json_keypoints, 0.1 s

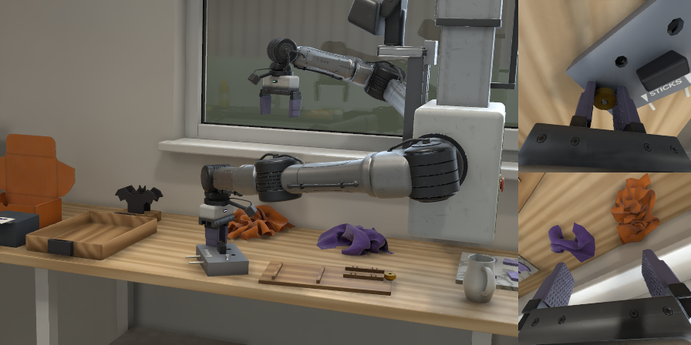R 528 -347 389, 1 0 -100, 93 -36 1, 94. L 623 -114 50, 0 0 -100, 23 97 0, 27. Base. Camera -89 1671 577, 31 -93 -17, -95 -32 3
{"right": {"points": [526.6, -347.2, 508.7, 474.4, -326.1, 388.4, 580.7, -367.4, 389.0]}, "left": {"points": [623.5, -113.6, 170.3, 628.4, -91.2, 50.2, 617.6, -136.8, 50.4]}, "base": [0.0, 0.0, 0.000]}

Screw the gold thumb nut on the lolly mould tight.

{"right": {"points": [526.9, -347.0, 508.8, 474.8, -325.9, 388.5, 581.0, -367.2, 389.2]}, "left": {"points": [624.3, -113.3, 170.5, 631.1, -85.1, 50.4, 616.6, -142.2, 50.6]}, "base": [0.1, 0.0, 0.000]}
